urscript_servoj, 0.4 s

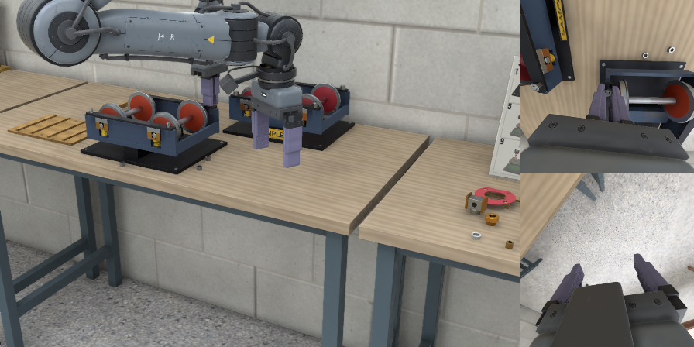R joints -50 1 -1 137 2 -87 -1, 160 -246 210, 0 0 -100, 0 -100 0, 94. L joints 64 59 -116 101 -44 -21 -122, 327 343 128, -1 -1 -100, -93 -37 1, 12. Torso joints 697. Base. Camera -439 -1191 638, 47 79 -39, 86 -52 0
servoj([-0.8739, 0.0097, -0.0118, 2.3955, 0.0402, -1.5200, -0.0216]) # right
rq_move(0) # right
servoj([1.1254, 1.0236, -2.0276, 1.7699, -0.7690, -0.3635, -2.1215]) # left
rq_move(222) # left
set_torso([0.697])
set_base([0.000, 0.000, 0.0000])

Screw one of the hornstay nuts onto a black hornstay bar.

servoj([-0.8735, 0.0105, -0.0128, 2.3953, 0.0401, -1.5198, -0.0202]) # right
servoj([1.1235, 1.0237, -2.0254, 1.7737, -0.7705, -0.3678, -2.1105]) # left
rq_move(182) # left
